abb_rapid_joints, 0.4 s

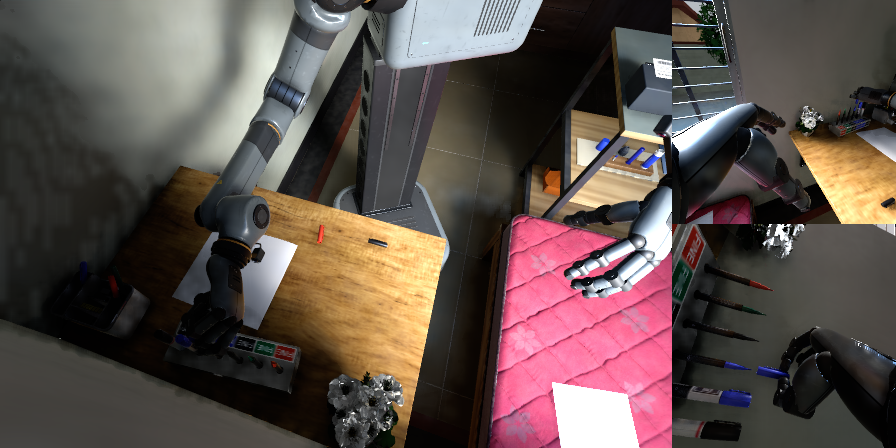R joints -16 19 29 100 -136 9 93, 516 -560 187, 47 -83 -28, 87 41 26, 1, tips 18 33 108, 25 56 109, 6 44 68, -13 41 60. L joints 60 74 -80 106 -34 21 151, 522 45 265, -21 -60 -77, -83 52 -18, 96, tips 17 13 122, 29 -106 123, 6 -107 125, -18 -107 121. Torso joints 682. Base. Camera 686 -356 754, -50 10 -86, 21 98 -1
T_ROB_R: MoveAbsJ [-16.2,19.2,28.7,99.8,-136.2,9.0,93.1], vmax, fine, tool0;
T_ROB_R: g_MoveTo 1.0;
T_ROB_R: Set_thumb [18.0,32.7,107.7];
T_ROB_R: Set_index [24.8,56.5,108.7];
T_ROB_R: Set_middle [5.6,44.0,67.7];
T_ROB_R: Set_ring [-13.3,41.2,60.0];
T_ROB_L: MoveAbsJ [60.2,74.5,-79.9,105.9,-33.6,20.7,151.2], vmax, fine, tool0;
T_ROB_L: g_MoveTo 96.0;
T_ROB_L: Set_thumb [16.9,12.6,122.0];
T_ROB_L: Set_index [29.1,-106.0,123.5];
T_ROB_L: Set_middle [5.6,-106.9,124.6];
T_ROB_L: Set_ring [-18.0,-107.0,121.0];
Set_torso [682.0];
Set_base [0.0,0.0,0.0];

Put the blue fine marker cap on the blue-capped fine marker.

T_ROB_R: MoveAbsJ [-16.6,20.2,27.5,98.2,-135.4,7.1,93.2], vmax, fine, tool0;
T_ROB_R: g_MoveTo 0.3;
T_ROB_R: Set_thumb [19.1,35.2,106.3];
T_ROB_R: Set_index [24.8,54.1,107.5];
T_ROB_R: Set_middle [5.6,44.0,67.8];
T_ROB_R: Set_ring [-13.5,41.2,60.1];
Set_base [0.0,-0.1,0.0];
